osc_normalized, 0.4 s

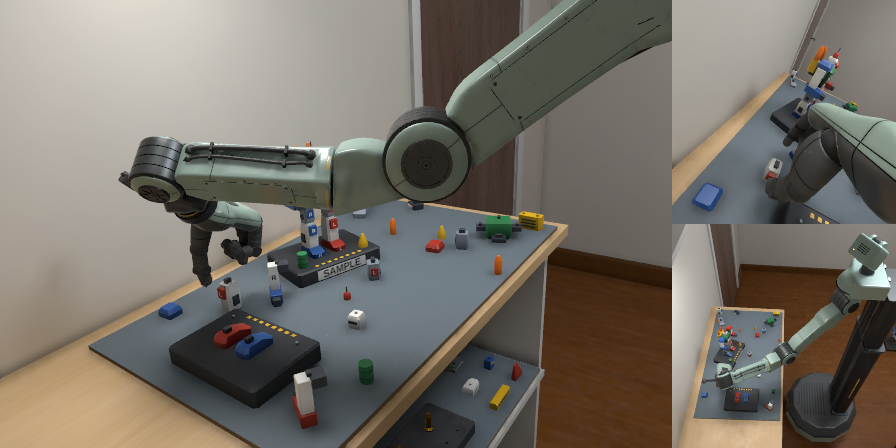R 730 206 91, 24 -3 -97, 1 -100 4, 41, tips 19 15 148, 19 97 150, 8 52 90, -13 48 79. Base. Camera 34 723 476, 60 -71 -36, -78 -62 -8

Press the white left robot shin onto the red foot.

[0.000, 0.011, -0.149, 0.000, 0.000, 0.000, 0.46, 0.000, 0.045, 0.000, 0.000, -0.038, 0.000, 0.000, 0.000, 0.000, 0.000, 0.000, 0.000, 0.000, 0.000, 0.000]
